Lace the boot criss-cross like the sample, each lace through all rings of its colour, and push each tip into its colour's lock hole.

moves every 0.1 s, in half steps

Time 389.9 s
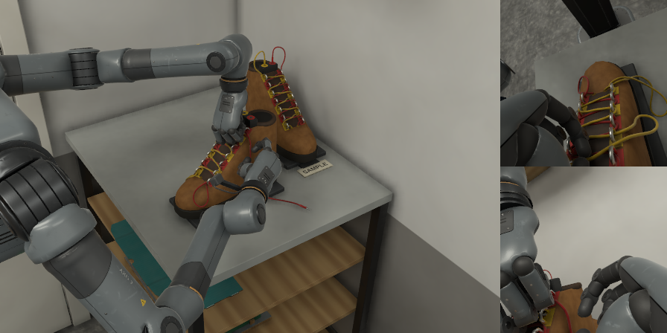C535 R502695537472534590574448543004t517532608i525560609m506544575r487540567e459695403 L492690550532588536541453578000t516462607i524448609m506456567r487460561e404650558

L506500490
R500500500500500500500 L504500491
L504500493
L504500493
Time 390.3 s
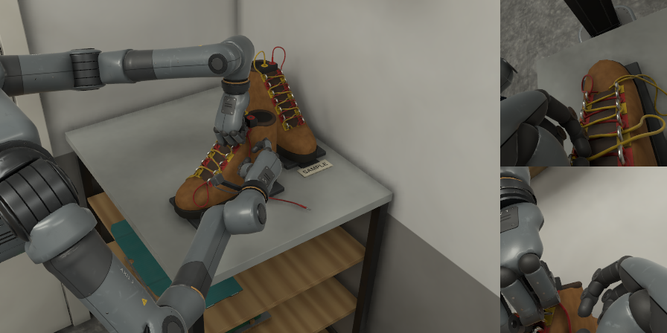C535 R501695537471534590574449543004t517532608i525560609m506544575r487540567e460694403 L493690549532588536541453578000t516462607i524448609m506456567r487460561e405650557

R500498500 L504500493
L503500495
hold
hold
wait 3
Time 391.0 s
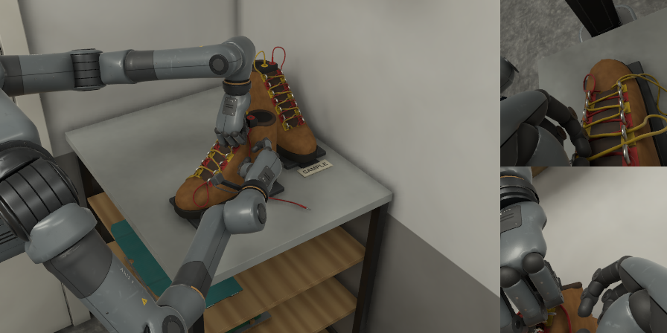C535 R502695537471534590574449543004t517532608i525560609m506544575r487540567e460694403 L494690548532588536541453578000t517462607i524448609m506456567r487460561e406650557

hold
hold
hold
Lt502496498i500505497r500499499
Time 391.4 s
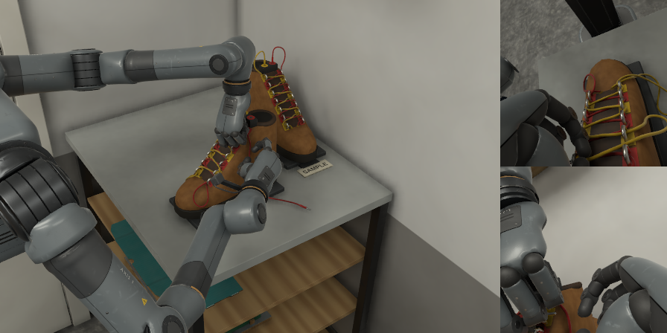C535 R502695537471534590574449543004t517532608i525560609m506544575r487540567e460694403 L494690548532588536541453578000t516463607i524448609m506456567r487460561e406650557

R498500500
R489488521500498502500 Lt502494498i500506496m500500498r500499498
R476476547502496501500
R478480546502496500500
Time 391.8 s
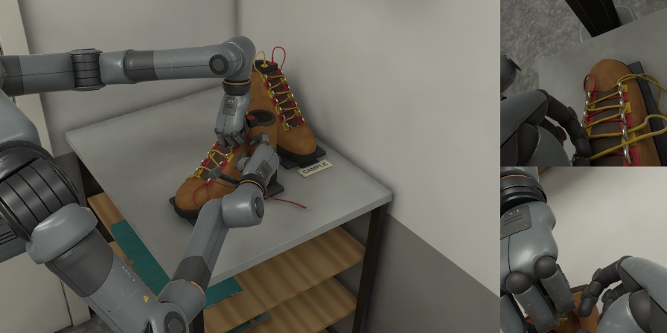C535 R499693542470533589574449544004t517532608i525560609m506544575r487540567e460695407 L494690548532588536541453578000t517462607i524448609m506456566r487458559e406650557

R486492526 Lt502494497i500507495m500499498r500499498
R492498510
R495498503
R497500503
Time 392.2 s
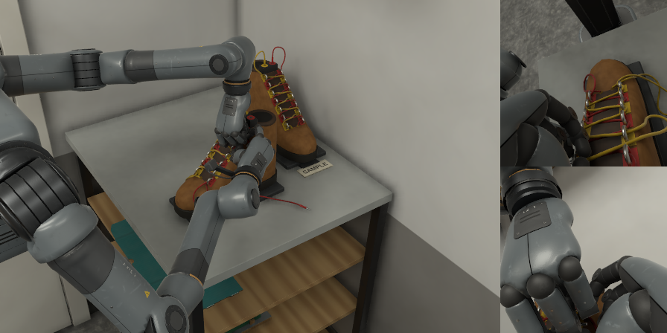C535 R497691545469533589573449544004t517532608i525560608m506544575r487540567e460696410 L494690548532588536541453578000t517462607i524448609m506455564r486457557e406650557

hold
Ri500501501
Rt500506500i500496501
hold
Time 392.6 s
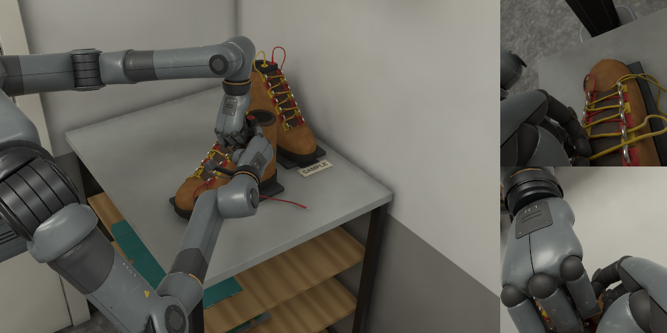C535 R496691546469533589573449544002t517533608i525559609m506544575r487540567e460696410 L494690548532588536541453578000t517462607i524448609m506455564r486457557e406650557

Ri500495500
R500500502t500504500i500494500
Ri500495500
Rt500499499i500499499
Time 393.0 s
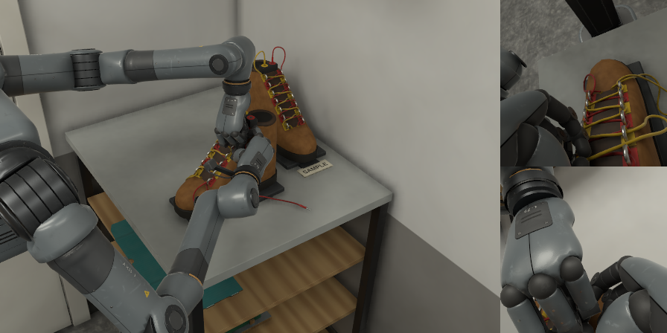C535 R497691546469533589573449544000t517538608i524553610m506544575r487540567e460696410 L494690548532588536541453578000t517462607i524448609m506455564r486457557e406650557

Rt500503498i499496497m500500499r500500499
Rt501506497i500493496m500500497r500500497
Rt501508497i499492496
Rm500500497r500500497
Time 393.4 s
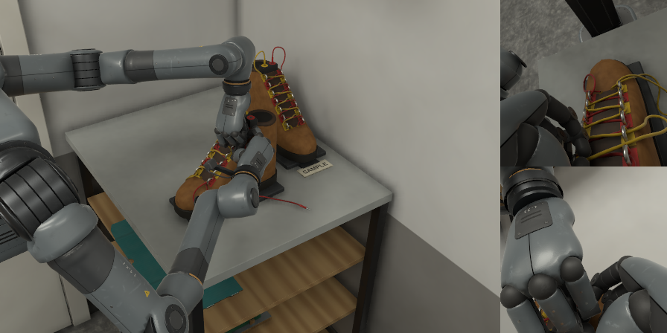C535 R497691546469533589573449544000t517538607i524552609m506544572r487540565e460696410 L494690548532588536541453578000t517462607i524448609m506455564r486457557e406650557

Rt501505498i500495497m500500497r500500497
Rt501503499i500496498m500500497r500500497
Rm500500497r500500497
Rm500500497
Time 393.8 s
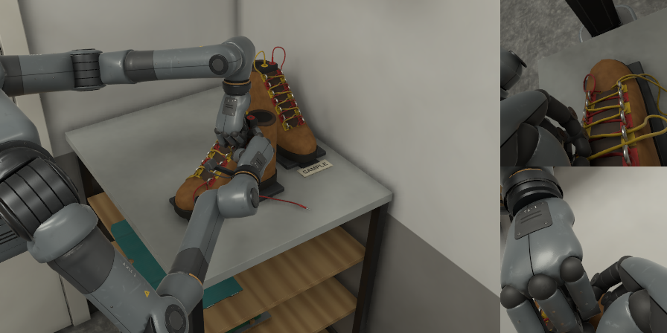C535 R497691546469533589573449544000t517539607i524553609m506544569r487540561e460696410 L494690548532588536541453578000t517462607i524448609m506455564r486457557e406650557

Rr500501498
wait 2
Rt501504498i500495497m500500499r500501499 Li499506496
Rt501505498m500500498 Lt501497499i500502498m500501504r500501504
Rt501504498r500501498 Lt500501500i500496499m500502508r500501505
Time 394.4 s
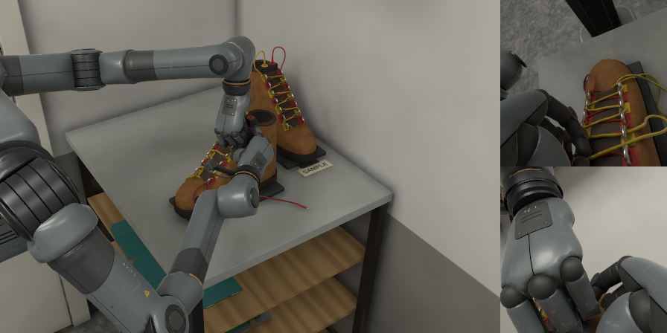C535 R497691546469533589573449544000t517539607i524553609m506544565r487542558e460696410 L494690548532588536541453578000t517462607i524448609m506456566r487458559e406650557

Rt501503499i500496498r500500499 Lt500502501i500495500m500500506r500503507
Rm500500501r500500501 Lt500503501i500495500m500499506r500501507
Lm500500504
L500498500i500499500
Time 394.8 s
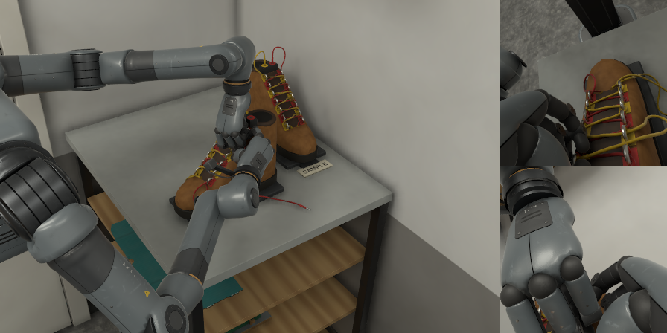C535 R497691546469533589573449544000t517539607i524552609m506544566r487542559e460696410 L494690548532588536541453578000t517465608i525442609m506456574r487460567e406650557

L496496501
R500500500498502500500t501504498i500496497 L490492502t500503500i500498500
R500500500496504501500m500500499r500500499 L481488505
R500498500485512499500i500495497 L473484515491498496500i500498500
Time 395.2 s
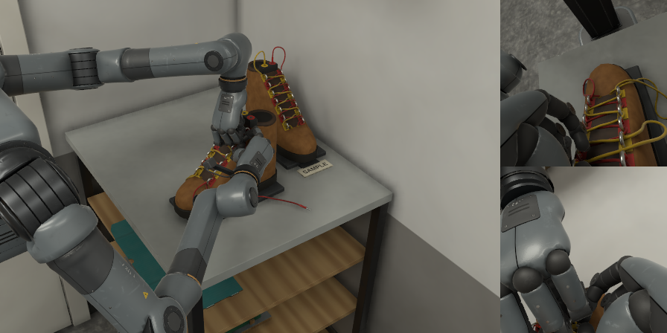C535 R497692545471535589575450544000t517539607i524552609m506544566r487542558e459696410 L491688548532588536541453578002t517467608i525440609m506456574r487459567e404650558

R500496498471528499500t501503499i500496498 L465482527480492493500
R497496497454544499500e423540548 L460484541466486486500
R497496497440556498500t501504498 L459488551450480479500
R500494498434562498500i500496498e484504588 L460492557439476476500
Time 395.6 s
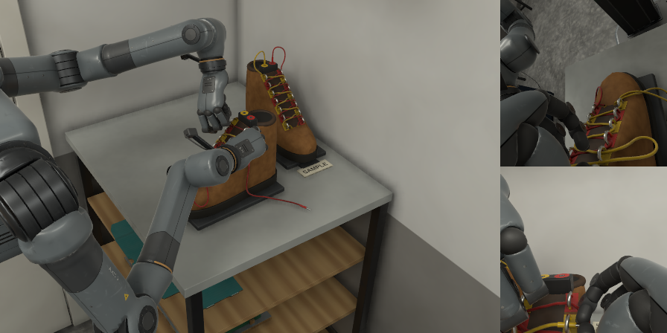C535 R497692544501567575588464532000t517539607i524552609m506544565r487542558e446703420 L483685557541590512526475593003t517467608i525440609m506456574r487459567e391656566

R498492500432564498500t501505498i500495497m500501499e553470590 L462496557436474474500
R500492500436560497500t501505498i499494497r500500499e577448596 L466496556438474474500
R501492498444552497500t501504498i500496497e571438596 L467496551440474475500
R498494500458538498500t501503499i500496498m500499501r500500501e555444573 L469498543450478479500
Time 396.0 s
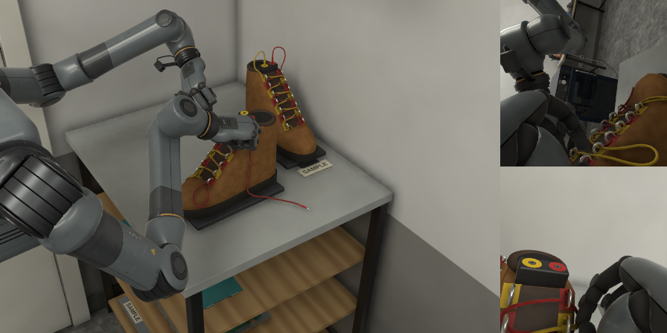C535 R498691543526591534595470507000t516540607i524551609m506545564r487542557e458694440 L475683568559579482506518598003t517467608i525440609m506456574r487459567e374667569

R498494500477520499500m500499502e533462541 L477500530463486484500
R501496498490508500500m500499503r500499503 L487500515477492491500
L499500502
Rm500500501r500500501
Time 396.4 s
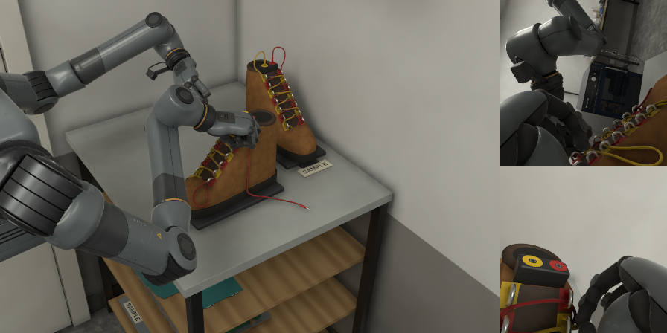C535 R498691542528593525596471503000t516540607i524551609m506544567r487541560e462689445 L473683570564572475502531595003t517467608i525440609m506456574r487459567e369671568

Ri500497498
Rr500500499
hold
hold
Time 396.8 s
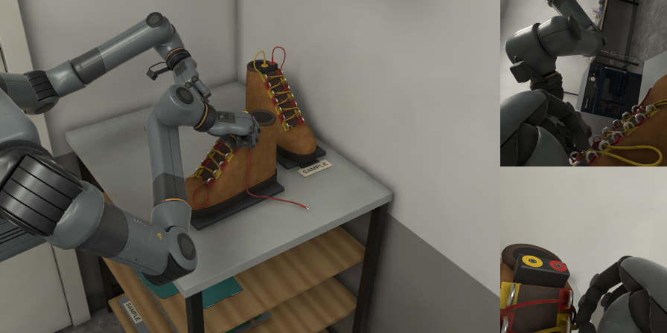C535 R498691542528593525596471503000t516540607i524551609m506544567r487541559e462689445 L473683570564573475503531595003t517467608i525440609m506456574r487459567e370671568

hold
hold
hold
hold
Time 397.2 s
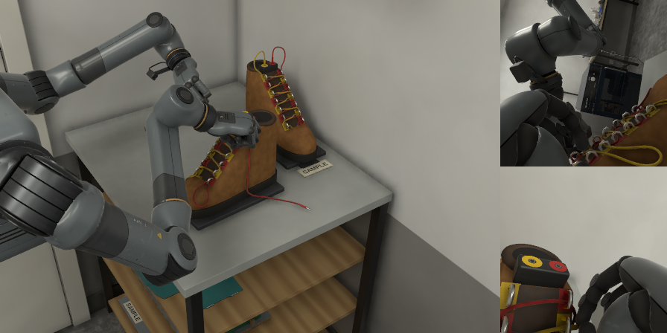C535 R498691542528593525596471503000t516540607i524551609m506544567r487541559e462689445 L473683570564573475503531595003t517467608i525440609m506456574r487459567e370671568

hold
R501500498 Lt500502500i500498500
R505498495501502498500
R509498487
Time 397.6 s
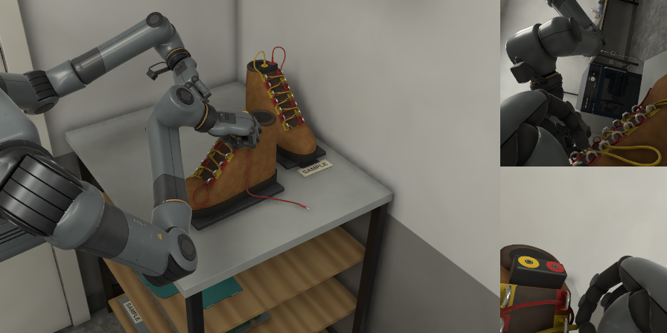C535 R499691541529592526595470502000t516540607i524551609m506544567r487541559e462690445 L473683570564573475503531595005t517469608i525438609m506456574r487459567e370671568

R514498480498498500500
R520498471494494508500e515500476
R525498459490488517500e520498471
R532500445482478529500
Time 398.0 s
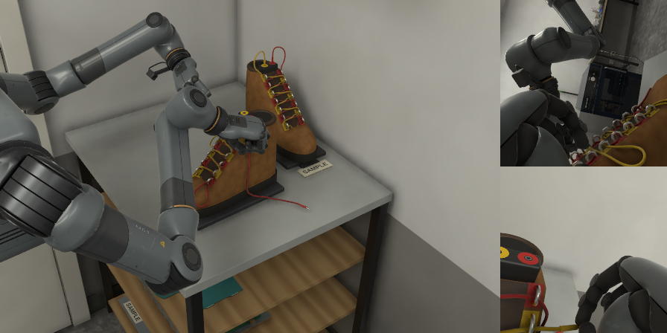C535 R504691534518596521597479511000t516540607i524551609m506544567r487541559e465690440 L473683570564573475503531595006t517469608i525438609m506456574r487459567e369671568

R534502436476466539500m500500499 L500498500
R534504428478458544500i500496497
R534508422482456545500
R535514415492452543500
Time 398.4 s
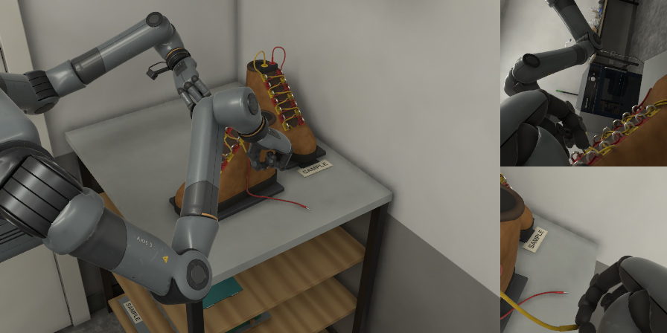C535 R510692519486599508592510537000t516540607i524551609m506544566r487541559e469689431 L473683571564573475503531595006t517469608i525438609m506456574r487459567e370671568

R532520410499448539500m500500501
R529530407509446529500r500500501
R524542406519448518500
R517556407522454507500m500500501
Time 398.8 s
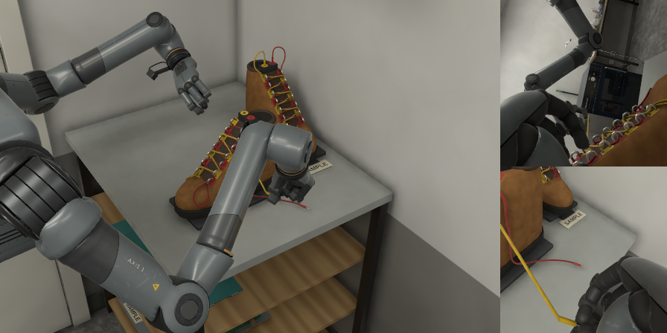C535 R516700496461592503563524574000t516540608i524552609m506544567r487541560e468690417 L473683571564573475503531595006t517469608i525438609m506456574r487459567e370671568

R509566409523460492500t502504498
R500576416518470479500
R492580424508478467500t502505497i500493496m500500499r500500499
R485582438500484459500t501506497m500500498r500501498
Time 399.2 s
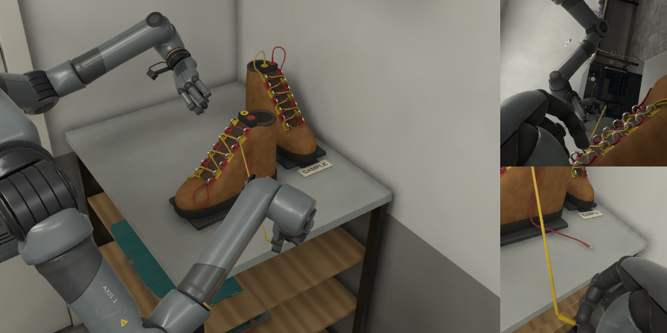C535 R516717479478597506548505588000t517539608i524552610m506544567r487541560e456696398 L473683570564573475503531595006t517469608i525438609m506456574r487459567e370671568

R480578453494490458500t501504498i500495497m500500497
R470562485492496467500t501503498i500496497
R461542518493498479500m500501500
R457526543496500491500m500500501r500500501
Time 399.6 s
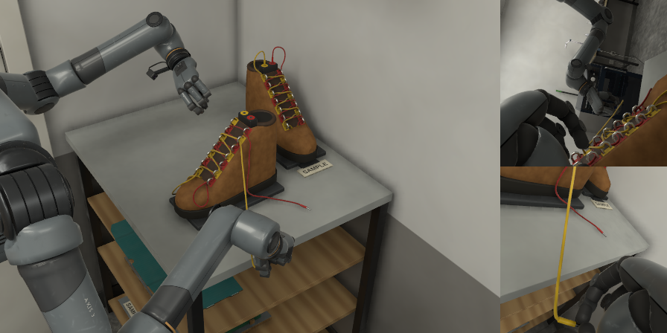C535 R510730477500600500545500589000t517539607i524551609m506544565r487542558e442699390 L473683570564573475503531595006t517469608i525438609m506456574r487459567e370671568

R455516558499500496500t501503499
R452512565i500496498
R452512563
R456514558
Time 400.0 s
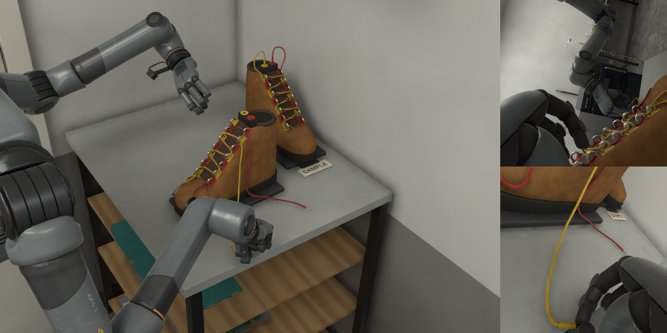C535 R499733491501600500545499589000t517539607i524551609m506544566r487542559e439702396 L473683570564573475503531595006t517469608i525438609m506456574r487459567e370671568

R463514550
R474514535
R485514522i500497498
R493510512t500501500i500499500
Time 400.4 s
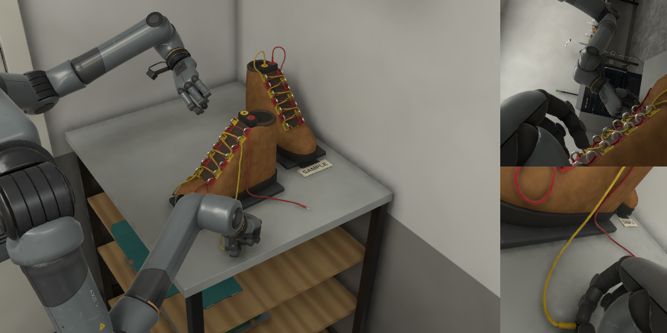C535 R494736498501600500545500589000t517539607i524551609m506544566r487542559e438704401 L473683571564573475503531595006t517469608i525438609m506456574r487459567e370671568

R497504505t500499500i500501500
Rt500498500i500502500
R500498498t500497500i500502500
R500490498t500496500i500505500m500500501r500500501
